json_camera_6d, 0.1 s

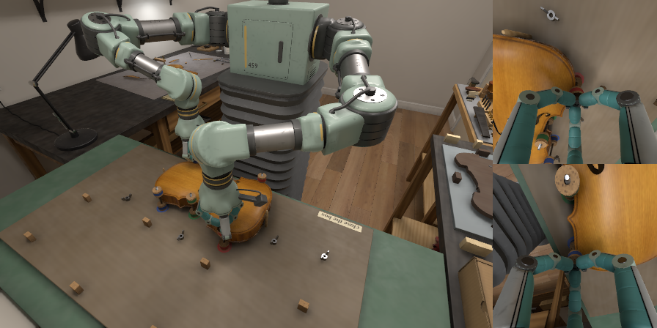R -168 -25 802, 0 79 62, -98 14 -17, 8, tips 0 -11 131, 12 4 132, -10 6 132. L -56 150 581, 0 78 62, 26 60 -76, 9, tips 0 16 130, 10 -2 131, -10 -6 132. Base. Camera 1392, 0 -78 -62
{"right": {"position": [-0.168, -0.025, 0.802], "rotation": [0.218, 0.603, -0.767, -0.976, 0.137, -0.170], "gripper": 0.008, "thumb": [0.000, -0.011, 0.131], "index": [0.012, 0.004, 0.132], "middle": [-0.010, 0.006, 0.132]}, "left": {"position": [-0.056, 0.150, 0.581], "rotation": [0.967, -0.161, 0.199, 0.256, 0.599, -0.759], "gripper": 0.009, "thumb": [0.000, 0.016, 0.130], "index": [0.010, -0.002, 0.131], "middle": [-0.010, -0.006, 0.132]}, "base": [0.000, 0.000, 0.000]}

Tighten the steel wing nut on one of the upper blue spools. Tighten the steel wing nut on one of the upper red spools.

{"right": {"position": [-0.169, -0.026, 0.802], "rotation": [-0.468, 0.548, -0.693, -0.884, -0.288, 0.369], "gripper": 0.000, "thumb": [0.000, 0.001, 0.122], "index": [-0.007, -0.001, 0.117], "middle": [0.009, -0.005, 0.115]}, "left": {"position": [-0.057, 0.150, 0.579], "rotation": [0.901, 0.269, -0.340, -0.433, 0.555, -0.710], "gripper": 0.000, "thumb": [0.000, 0.006, 0.123], "index": [-0.009, 0.005, 0.115], "middle": [0.008, 0.005, 0.115]}, "base": [0.000, 0.000, 0.000]}
